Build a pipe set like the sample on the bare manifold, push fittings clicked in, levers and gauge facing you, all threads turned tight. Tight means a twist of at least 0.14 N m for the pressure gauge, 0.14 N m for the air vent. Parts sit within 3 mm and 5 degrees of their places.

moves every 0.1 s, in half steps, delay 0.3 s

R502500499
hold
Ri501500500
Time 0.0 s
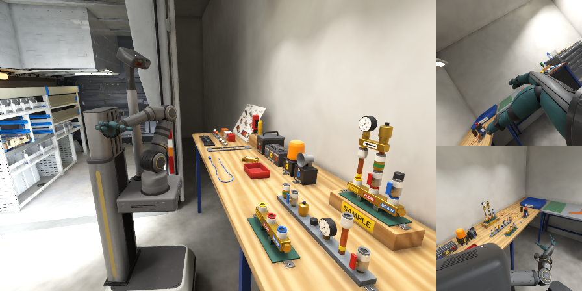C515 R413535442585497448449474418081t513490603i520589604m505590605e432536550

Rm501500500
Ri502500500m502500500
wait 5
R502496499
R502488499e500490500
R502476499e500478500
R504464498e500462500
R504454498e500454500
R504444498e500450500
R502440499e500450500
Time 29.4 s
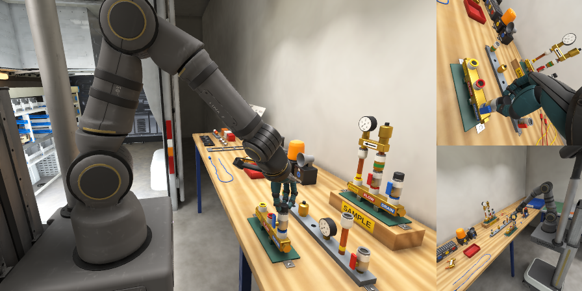C515 R542575380504600496575500567020t514521604i519554605m503554606e465476355

R524452489500496500500t499495500i501506500
R544452477501492502500
R575464463502488504500
R598478450502484504500e577530515
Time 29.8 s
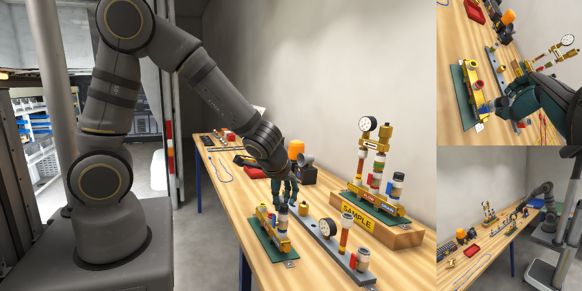C515 R542571380504600496574499567038t513513604i519564605m504564606e462475354

R612492446504480503500e600546515
R615502444504480503500
R610516447503480501500
R602530450503482501500
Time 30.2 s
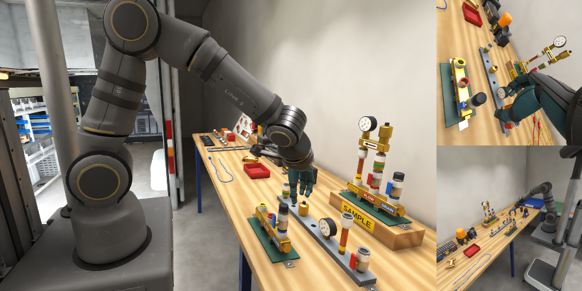C515 R555565373502600497569500573040t513512604i520565605m505565606e474480356

R588546457503486501500
R573562463503488501500
R554574473500492500500
R536578483500494500500
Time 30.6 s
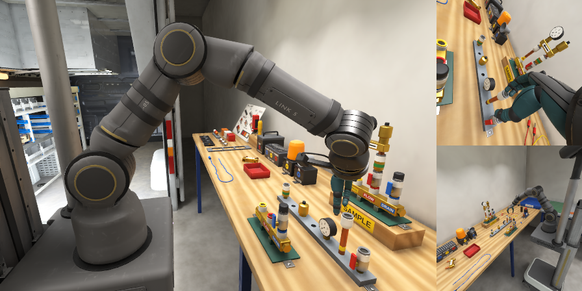C515 R574569364500600499559500580040t513512604i520565605m505565606e492493354

R520568491
R509552496
R504530498
hold
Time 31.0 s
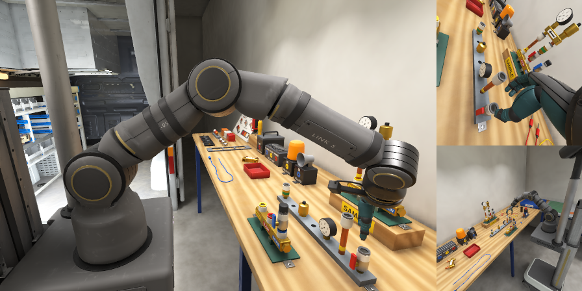C515 R583581359499600500555501583040t513512604i520565605m505565606e502505351

R500502500
hold
hold
hold
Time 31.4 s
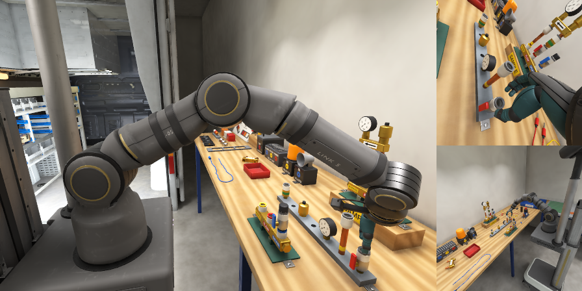C515 R584587359500600500555500583040t513512604i520565605m505565606e503507351

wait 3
R498516501t500502500i500499500
R498534501t500503500i500498500m501497499
R498544501501500497500t500505500i500496500m501494499
R500542500t499505500i500496500m500495500
R499530498t499504500i500496500m500496500
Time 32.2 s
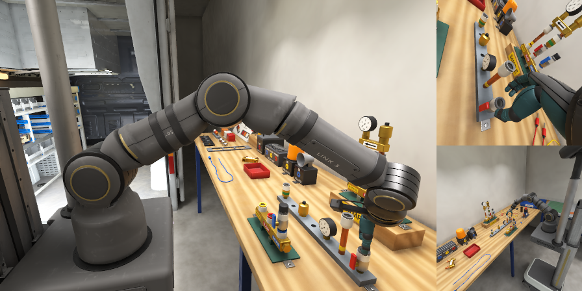C515 R584589359500600500555500583038t513514604i520564605m505564605e503508350

R499518498t500504500i500496500m500496500
Rt500504500i500496500m500495500
R500502500t500504500i500496500m500496500
Rt500504500i500496500m500495500
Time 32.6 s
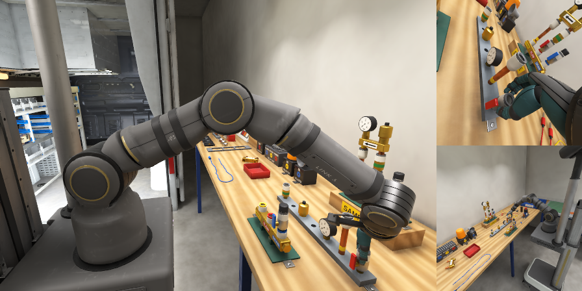C515 R584595359501600500555499583027t513519604i520559605m506558605e505510350

Rt500499500i500496500m500501500
Ri500496500
R499498498t501508498i500498499m500496498
R499480498t502521494i499494498m499490497
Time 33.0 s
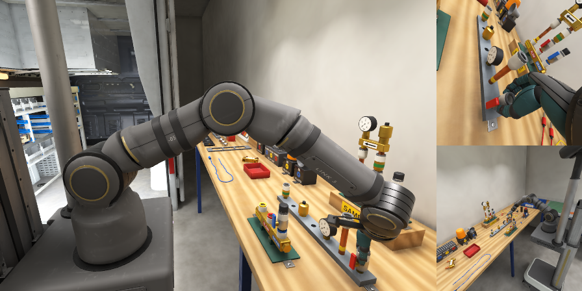C515 R584595359501600500555499583023t513520605i520555605m506556606e505510350

R499458498t502521494i499493498m499490497
R498428501t502520493i499491497m499490496
R495406504t501521493m500489495e475456514
R489392510t502523492i498488496m500487495e468448517
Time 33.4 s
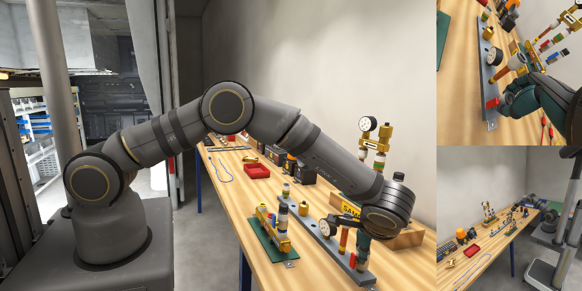C515 R584593359501600500555499583019t513523604i520555605m505555605e504509350

R481390516t502526490i498487496m500486494e460444519
R464396526t502529488i498486495m500485493
R449406537
R429426555501498502500m499485493
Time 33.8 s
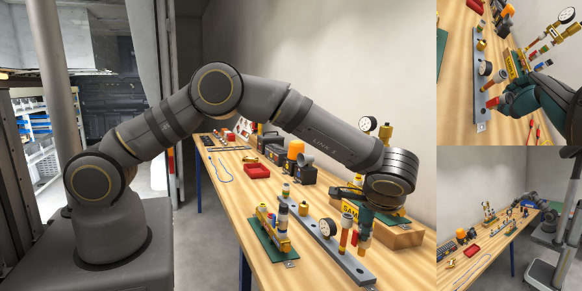C515 R582576360501600500555499583019t513523604i520554605m505555605e499500352

R416450566t503529488
R404474573
R401490577
R399500578
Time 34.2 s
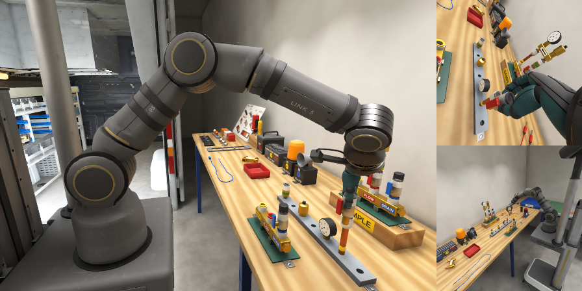C515 R571562369501600500555499584018t512523604i521553605m506555605e486488356

R403506576
R408516572
R416526566
R431542555
